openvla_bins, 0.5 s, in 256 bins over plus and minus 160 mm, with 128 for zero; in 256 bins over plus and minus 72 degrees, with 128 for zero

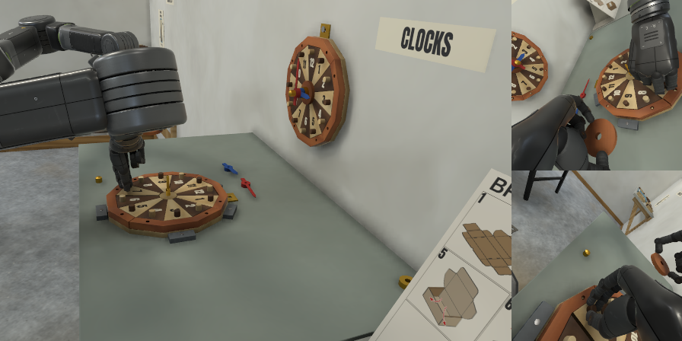R -296 30 940, 4 91 42, -40 -37 84, 4, tips 15 35 124, 24 54 125, 6 54 126, -10 43 56, -22 41 51. L -269 -107 1065, -5 92 39, -88 -23 42, 30, tips 16 -16 108, 16 -78 109, 7 -45 64, -10 -43 56, -22 -42 51. Base. Camera 455, 5 -92 -39

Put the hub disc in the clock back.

128 124 126 128 128 128 31 129 120 130 128 132 129 128 134 130 128 128 128 128 128 128 128 128 128 128 128 128 40 128 128 128 128 128 128 128 128 128 128 128 128 128 128 128 128 128 128
